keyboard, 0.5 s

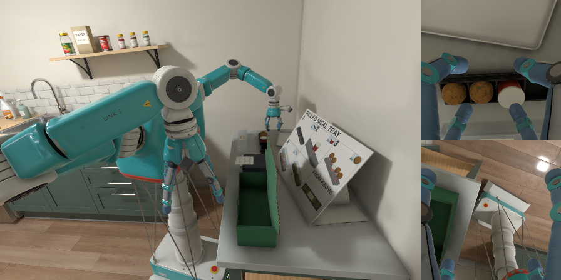R -70 274 362, 0 100 0, -82 0 57, 126, tips 0 -73 123, 72 0 123, 0 72 123, -72 0 123. L 323 490 1150, 0 100 0, 54 0 -84, 63, tips 0 39 123, 38 0 123, 0 -38 123, -38 0 123. Base. Camera 584, -4 42 91, 99 11 0

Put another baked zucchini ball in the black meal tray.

L> d103 r18 s51 e7
